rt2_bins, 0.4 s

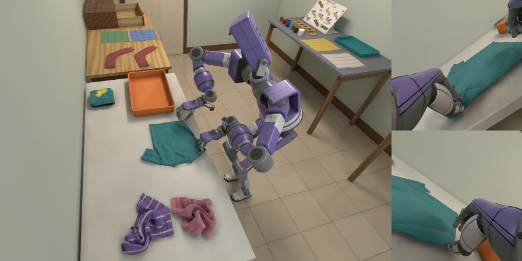R 487 -114 46, 43 0 -90, 90 0 43, 31, tips 15 24 124, 21 70 125, 4 70 125, -12 71 121. L 436 121 28, 31 0 -95, -95 0 -31, 0, tips 17 -37 125, 22 -51 126, 5 -48 126, -12 -48 122. Base. Camera 763 932 1034, -23 -66 -71, -96 28 5

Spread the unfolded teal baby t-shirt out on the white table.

0 118 126 146 127 158 128 173 128 128 128 128 128 128 128 128 128 128 128 128 128 128 128 128 128 128 255 128 128 128 128 128 128 128 128 128 128 128 128 128 128 128
